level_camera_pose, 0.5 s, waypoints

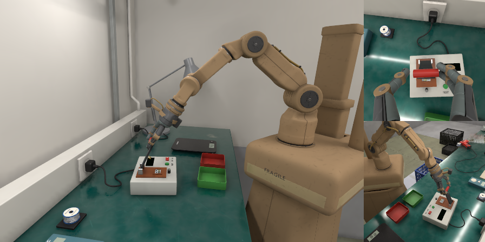R -95 254 693, -56 83 -2, -4 0 100, 50, tips 0 -34 122, 10 28 123, -10 32 124. Camera 422, 1 25 97, 100 -3 0
R476564423444583498496500600050t500500500i500500500m500500500

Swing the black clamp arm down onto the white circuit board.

R479564423447585498496500600035t500500499i500497500m500494499
